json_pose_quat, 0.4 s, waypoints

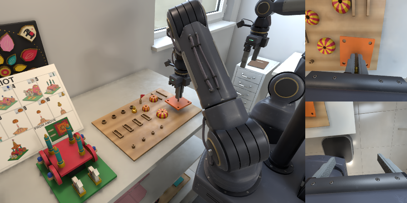R 251 -320 262, 0 0 -100, 0 -100 0, 110. L 447 -89 83, 0 0 -100, -10 -100 0, 7. Base. Camera -23 580 600, 57 -59 -57, -71 -71 3
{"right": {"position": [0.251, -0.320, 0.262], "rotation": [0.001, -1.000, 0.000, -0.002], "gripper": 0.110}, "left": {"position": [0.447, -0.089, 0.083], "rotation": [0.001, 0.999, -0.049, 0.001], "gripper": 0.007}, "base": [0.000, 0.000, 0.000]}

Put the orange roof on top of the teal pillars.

{"right": {"rotation": [0.000, -1.000, 0.000, -0.002]}, "left": {"position": [0.460, 0.050, 0.164], "rotation": [0.001, 0.999, -0.032, -0.002], "gripper": 0.000}}
